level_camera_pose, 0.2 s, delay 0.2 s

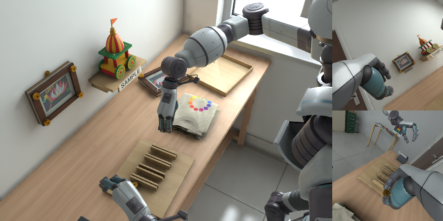R -2 999 911, 0 100 -1, -37 -1 -93, 16, tips 22 39 153, 33 77 154, 9 74 154. L -171 865 517, -56 64 53, 46 77 -44, 24, tips 21 -35 153, 30 -80 155, 6 -80 155. Base. Camera 1112, -1 71 71, 100 1 0
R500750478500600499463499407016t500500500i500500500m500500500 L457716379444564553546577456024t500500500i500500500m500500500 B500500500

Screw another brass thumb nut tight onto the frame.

R505750503500600500474500403001t501510497i499494498m500496497
